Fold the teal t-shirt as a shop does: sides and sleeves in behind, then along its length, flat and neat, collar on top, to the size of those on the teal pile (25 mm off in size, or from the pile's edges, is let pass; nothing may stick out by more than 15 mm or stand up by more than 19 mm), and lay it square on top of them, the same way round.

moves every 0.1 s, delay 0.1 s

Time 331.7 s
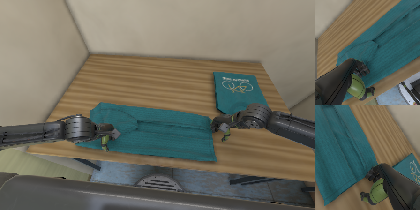C555 R572646308511595469468533589043t515518624i521576625m504576626r487576621l472578609e628570252 L446645300496595468489468406043t515482624i521424625m504424625r487424622l473422609e374573271 E506554

R499498499501501500500t500494500i500506500m500506500r500506500l500506500 L500497501t500505500i500494500m500494500r500494500l500494500
R499496499t500488500i500511500m500512500r500511500l501509500 L502495503502500500500t500511500i500489500m500489500r500488500l501492501
R499495499502502501500m500510500 L503492505503500500500r500490500
R498494500503504501500t500494500l501503500 L505489508504500499500
R497493500504505501500 L508487510505500499500l499497499
R495491501505506502500l500501500 L510487512506500499500
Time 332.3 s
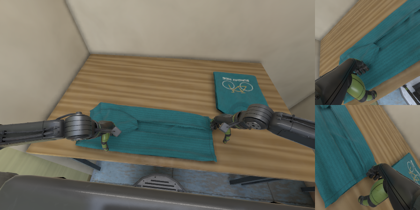C555 R571644309509596473472529592065t515507624i521587625m504587626r487587621l473587609e629570250 L448641303497596473489472404065t515493624i521414625m504413625r487413622l473414610e374573272 E506554

R495491501506507502500l500502500 L512489513507500499500
R495493501506507501500 L513491513507500499500l500499500
R494495500505507501500l500501500 L516494512506500499500
R493496500505506502500 L518498512505500500500
R493497501505506501500 L521500512504500500500
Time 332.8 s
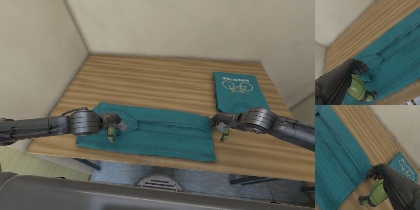C555 R568641310503598482484519597065t515506624i521587625m504587626r487587621l473590609e629570249 L456637311499599484489484402065t515493624i521413625m504413625r487413622l472410609e380579279 E506554

R492498501505506501500 L523500511504500500500
R491499501504506500500 L525500511504500500500
R491500501504506500500 L526500510504500499500
R491500501504506500500 L527501509504500499500e524513520
R490501500503506500500 L527501508504500500500
